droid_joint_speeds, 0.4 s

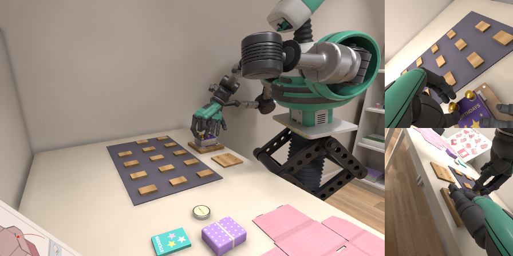R joints -13 34 3 132 75 -69 -52, 338 -134 1, 10 27 -96, 32 91 28, 29, tips 55 104 74, 26 141 100, 5 154 102, -18 145 97, -40 124 84. L joints 106 18 -109 118 55 -90 122, 428 -12 64, 2 -1 -100, -95 -30 -2, 20, tips 15 -29 125, 23 -64 125, 7 -65 126, -10 -41 66, -21 -39 60. Torso joints 219. Base. Camera 578 820 362, -13 -94 -31, -99 14 -1

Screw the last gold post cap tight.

[0.00, 0.00, -0.01, -0.01, 0.00, 0.01, -0.01, 0.86, 0.000, 0.000, 0.000, 0.000, 0.000, 0.000, 0.000, 0.000, 0.000, 0.000, -0.001, 0.004, 0.000, 0.000, 0.000, -0.07, -0.58, 0.05, -0.94, 1.03, -0.63, 1.46, 0.80, 0.000, 0.000, 0.000, 0.000, 0.000, 0.000, 0.000, 0.000, 0.000, 0.000, 0.000, 0.000, 0.000, 0.000, 0.000, 0.004, 0.000, 0.000, 0.000]
